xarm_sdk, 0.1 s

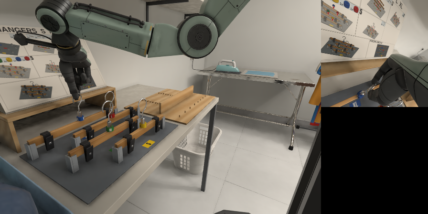R 630 308 169, 0 0 -100, 73 -68 0, 7, tips 17 37 149, 21 74 150, 8 52 90, -13 48 80. Base. Camera 40 607 346, 56 -75 -36, -80 -60 2
arm.set_servo_cartesian([629.8, 308.2, 168.8, -179.8, -0.1, 46.9])
arm.set_gripper_position(55)
arm.move_thumb(17.0, 36.5, 148.9)
arm.move_index(20.9, 73.8, 150.3)
arm.move_middle(8.1, 52.3, 89.7)
arm.move_ring(-13.4, 48.1, 79.5)
base.move(0.0, 0.0, 0.0)

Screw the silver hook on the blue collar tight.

arm.set_servo_cartesian([629.7, 308.1, 167.5, -179.9, 0.4, 36.6])
arm.set_gripper_position(39)
arm.move_thumb(20.2, 38.6, 148.3)
arm.move_index(19.9, 74.5, 150.3)
arm.move_middle(8.1, 52.3, 89.2)
arm.move_ring(-13.4, 48.1, 79.6)
